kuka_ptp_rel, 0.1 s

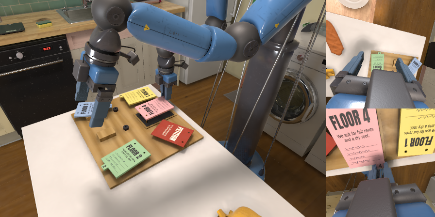R joints -9 -16 109 0 -94 9, 331 -176 63, -1 0 -100, 0 -100 0, 20. L joints -15 40 75 0 -92 15, 710 47 304, 38 -10 -92, -2 -99 10, 94. Torso joints 800. Base. Camera 789 473 612, -44 -65 -62, -82 57 -1

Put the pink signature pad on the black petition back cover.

R: PTP_REL {A1 0.01, A2 0.04, A3 -0.37, A4 0.00, A5 0.33, A6 -0.01}
R: GRIP(0.4)
L: PTP_REL {A1 0.00, A2 0.03, A3 -0.07, A4 0.00, A5 0.03, A6 0.00}
